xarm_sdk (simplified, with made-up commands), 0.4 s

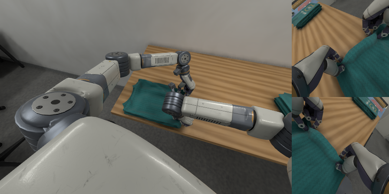R 407 66 18, -2 18 -98, 64 -76 -15, 5, tips 16 32 122, 17 59 122, 6 44 72, -10 40 64, -21 40 58. L 562 129 18, -22 11 -97, -14 98 14, 0, tips 17 -36 122, 17 -57 122, 6 -44 69, -10 -40 61, -21 -39 56. Base. Head 39 54. Camera 106 46 560, 46 37 -81, 63 -78 0
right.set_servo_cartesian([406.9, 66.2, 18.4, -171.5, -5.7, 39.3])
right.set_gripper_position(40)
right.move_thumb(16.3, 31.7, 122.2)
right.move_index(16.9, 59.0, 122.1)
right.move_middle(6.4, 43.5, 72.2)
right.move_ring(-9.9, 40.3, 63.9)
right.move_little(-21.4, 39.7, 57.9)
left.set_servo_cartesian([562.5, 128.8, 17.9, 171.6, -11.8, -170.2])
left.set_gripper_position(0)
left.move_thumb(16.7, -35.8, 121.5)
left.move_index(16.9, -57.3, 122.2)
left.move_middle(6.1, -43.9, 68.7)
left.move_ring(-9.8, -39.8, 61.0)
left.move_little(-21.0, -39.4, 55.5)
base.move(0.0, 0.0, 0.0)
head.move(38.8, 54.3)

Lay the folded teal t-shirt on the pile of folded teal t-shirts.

right.set_servo_cartesian([404.5, 70.4, 17.1, -169.9, -6.2, 39.1])
right.set_gripper_position(0)
right.move_thumb(16.6, 46.5, 118.3)
right.move_index(17.7, 47.4, 119.1)
right.move_middle(6.3, 43.5, 67.6)
right.move_ring(-9.8, 40.3, 59.7)
right.move_little(-20.9, 40.0, 54.8)
left.set_servo_cartesian([561.6, 133.9, 16.2, 169.4, -12.3, -170.2])
left.set_gripper_position(44)
left.move_thumb(15.4, -32.0, 123.1)
left.move_index(15.4, -61.5, 124.4)
left.move_middle(6.1, -44.0, 67.9)
left.move_ring(-9.7, -39.9, 60.4)
left.move_little(-19.9, -40.1, 54.0)
